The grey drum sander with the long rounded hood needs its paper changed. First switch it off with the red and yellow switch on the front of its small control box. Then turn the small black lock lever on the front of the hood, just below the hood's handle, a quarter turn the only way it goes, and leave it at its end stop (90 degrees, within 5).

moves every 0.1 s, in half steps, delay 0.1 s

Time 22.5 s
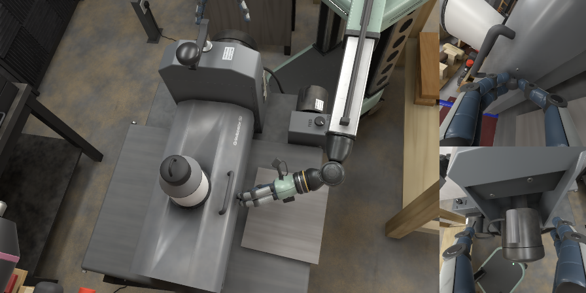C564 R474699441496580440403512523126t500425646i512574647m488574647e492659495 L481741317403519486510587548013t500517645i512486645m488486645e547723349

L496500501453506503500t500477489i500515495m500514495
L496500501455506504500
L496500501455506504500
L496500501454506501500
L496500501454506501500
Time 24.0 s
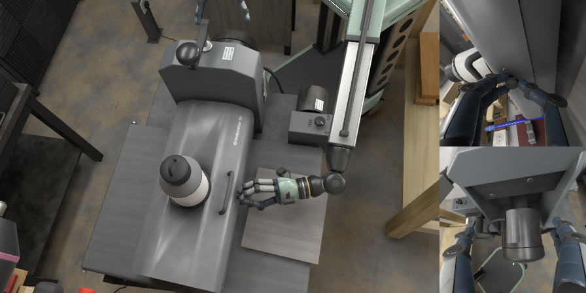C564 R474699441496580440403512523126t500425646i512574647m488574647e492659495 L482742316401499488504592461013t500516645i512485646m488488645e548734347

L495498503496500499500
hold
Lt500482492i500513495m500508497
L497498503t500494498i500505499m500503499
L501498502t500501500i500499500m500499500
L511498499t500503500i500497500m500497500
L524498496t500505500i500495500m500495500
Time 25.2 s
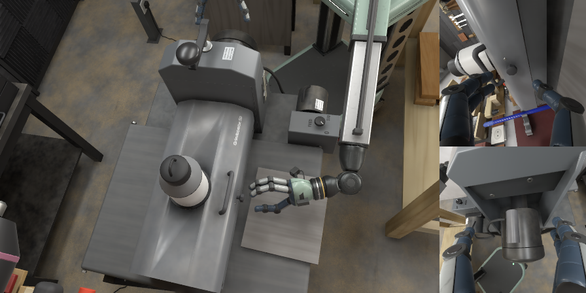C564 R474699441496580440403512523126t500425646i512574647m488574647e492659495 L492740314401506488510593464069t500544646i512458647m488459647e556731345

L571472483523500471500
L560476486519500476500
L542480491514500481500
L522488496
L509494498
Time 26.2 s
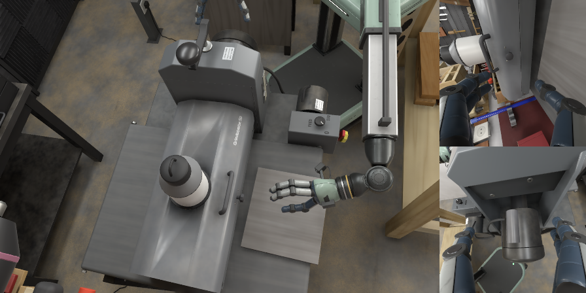C564 R474699441496580440403512523126t500425646i512574647m488574647e492659495 L507735311404527491528594479075t500547645i512455647m488455647e568714341

L498498501
hold
hold
L498498501
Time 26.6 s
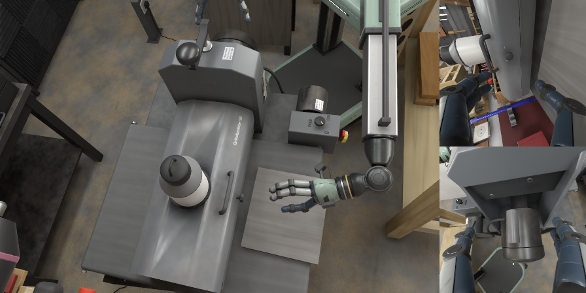C564 R474699441496580440403512523126t500425646i512574647m488574647e492659495 L507735311404527491528594479075t500547645i512455647m488455647e568714341

done
